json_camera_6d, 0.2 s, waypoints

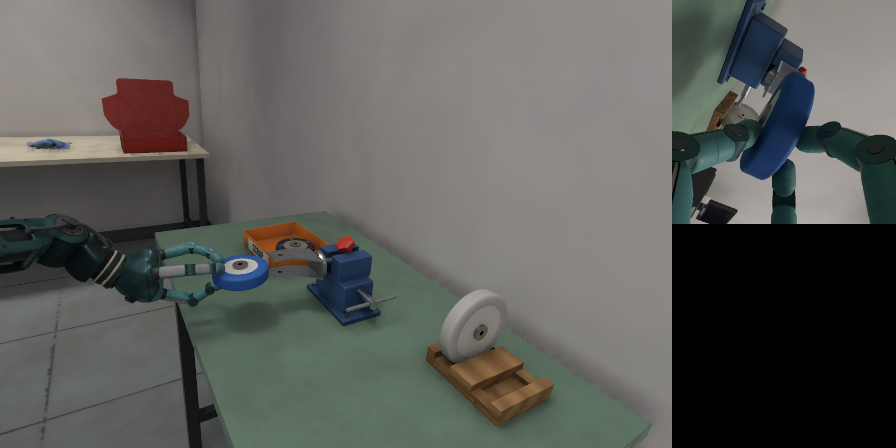R -210 81 690, 95 -5 30, 6 -93 -36, 25, tips 0 -28 153, 15 9 150, -15 9 150. Base. Camera 446, 6 -93 -36
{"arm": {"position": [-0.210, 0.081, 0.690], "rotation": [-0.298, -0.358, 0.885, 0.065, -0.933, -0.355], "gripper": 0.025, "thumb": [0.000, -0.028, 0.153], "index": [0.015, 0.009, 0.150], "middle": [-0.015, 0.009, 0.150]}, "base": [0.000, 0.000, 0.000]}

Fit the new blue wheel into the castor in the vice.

{"arm": {"position": [-0.205, 0.078, 0.693], "rotation": [-0.298, -0.362, 0.883, 0.096, -0.932, -0.350], "gripper": 0.011, "thumb": [0.000, 0.001, 0.139], "index": [-0.005, -0.005, 0.136], "middle": [0.004, -0.004, 0.136]}, "base": [0.000, 0.000, 0.000]}
